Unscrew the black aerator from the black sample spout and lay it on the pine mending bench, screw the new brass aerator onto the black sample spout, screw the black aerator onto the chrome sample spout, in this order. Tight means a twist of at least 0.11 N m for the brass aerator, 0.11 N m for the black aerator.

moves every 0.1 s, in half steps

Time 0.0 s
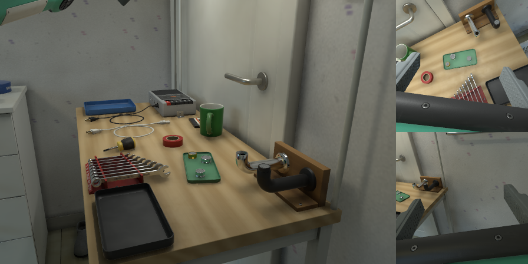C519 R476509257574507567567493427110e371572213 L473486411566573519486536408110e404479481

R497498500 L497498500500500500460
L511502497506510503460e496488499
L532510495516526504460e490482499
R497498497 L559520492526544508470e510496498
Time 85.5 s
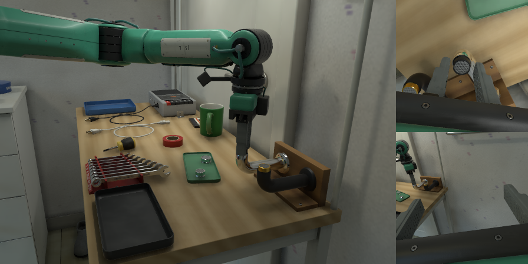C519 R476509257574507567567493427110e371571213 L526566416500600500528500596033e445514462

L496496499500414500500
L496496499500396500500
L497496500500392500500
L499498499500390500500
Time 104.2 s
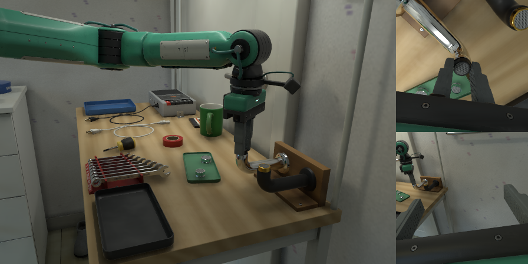C519 R476509257574507567567493427110e371571213 L526566416500600500439500421023e445516462

L497498500499612501500
L497498500497610500500
L497498500499610499500
L497498500500610500500
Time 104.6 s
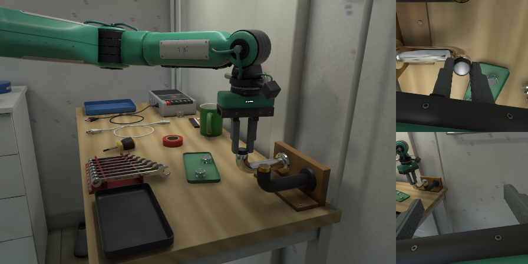C519 R476509257574507567567493427110e371571213 L526566415500600500402500481023e445516462

L497498500500610500500
L497498500499610499500
L497498500500610500500
L499498501500612500500
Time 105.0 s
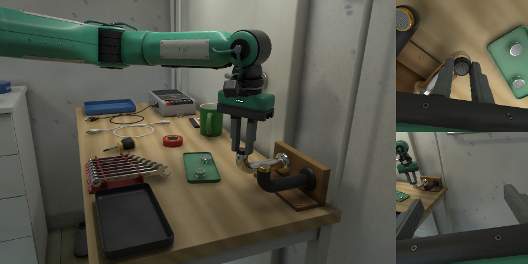C519 R476509257574507567567493427110e371571213 L525566416500600500426500568023e445515462

L499498501499610499500
L499498501499596499500
L500498500499580499500e504494498
L499498499499562499500
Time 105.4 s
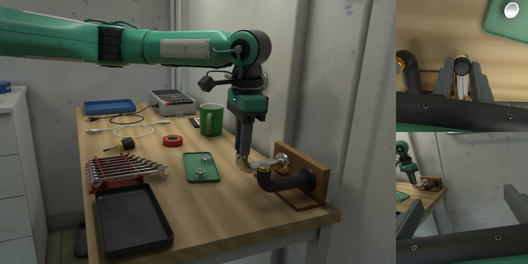C519 R476509257574507567567493427110e371571213 L525566416500600500485500599023e445515462

L499498499499544499500
L499498499500530500500
L499498499500518500500
L499498499501510499500
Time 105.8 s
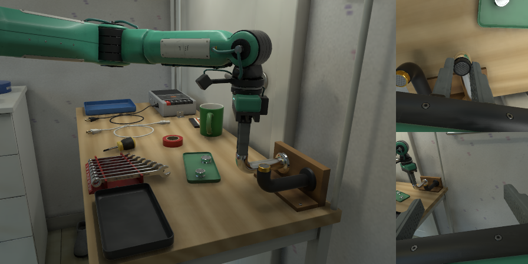C519 R476509257574507567567493427110e371571213 L525566416499600500503500600023e445514462

hold
hold
L499498499500500500521
hold
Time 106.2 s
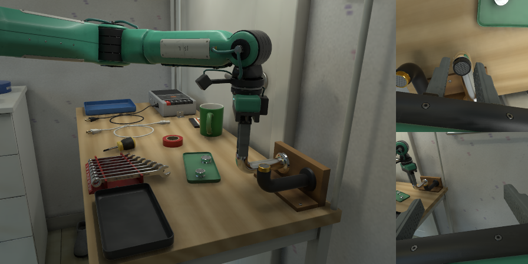C519 R476509257574507567567493427110e371571213 L526566416500600500504500600043e445514462

hold
L497496500
L497492500
L497472500
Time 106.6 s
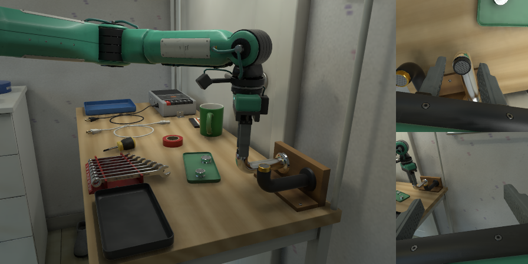C519 R476509257574507567567493427110e371571213 L526565416500600500504500600044e445514462

L496448499500502497500
L481430496503508491500
L466422493507512484500
L453428492509516478500
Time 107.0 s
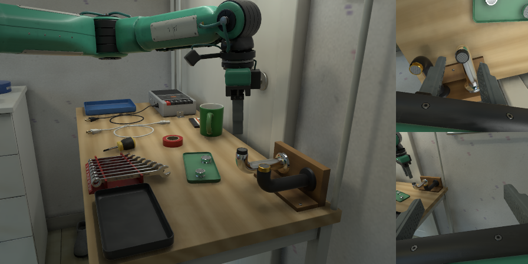C519 R476509257574507567568493427110e371571213 L521551415508600503511496599044e442510465

L447438489510522474500
L446444488510522474500
L447444486510522474500
L451450488508520477500
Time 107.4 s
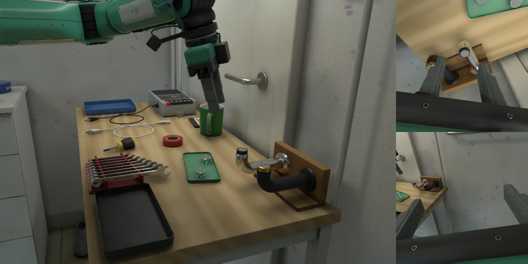C519 R476509257574507567567493427110e371571213 L510539412529595508525485596044e431501473

L459458492508516480500
L469468493505512486500
L477476492504510490500
L487486496
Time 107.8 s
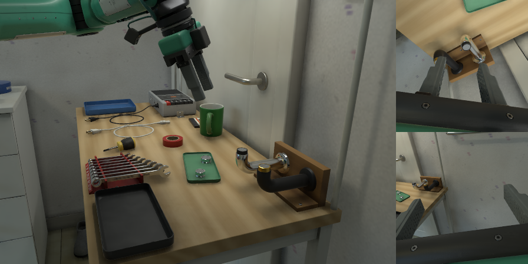C519 R476509257574507567567493427110e371571213 L504533411539592508531479593044e424496476

hold
L499498499500500500500
hold
L496498499
hold
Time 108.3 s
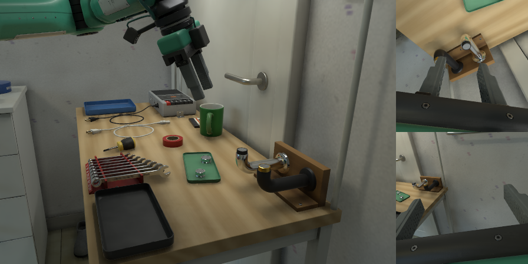C519 R476509257574507567567493427110e371571213 L504533411539592508531478592044e423495477

hold
hold
hold
hold
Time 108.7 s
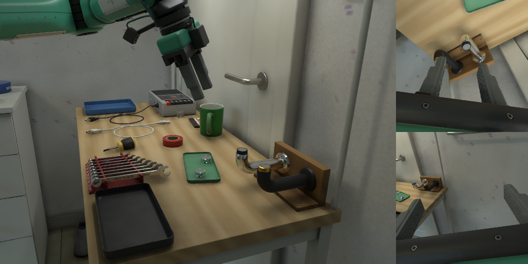C519 R476509257574507567567493427110e371571213 L504533411539592508531478592044e423495477

hold
hold
hold
hold
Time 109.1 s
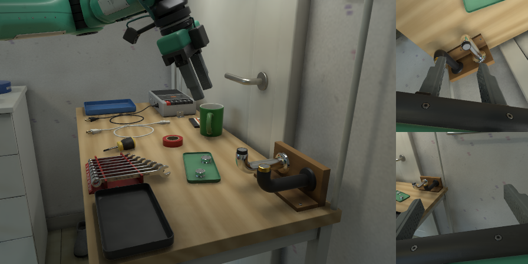C519 R476509257574507567567493427110e371571213 L504533411539592508531478592044e423495477

done
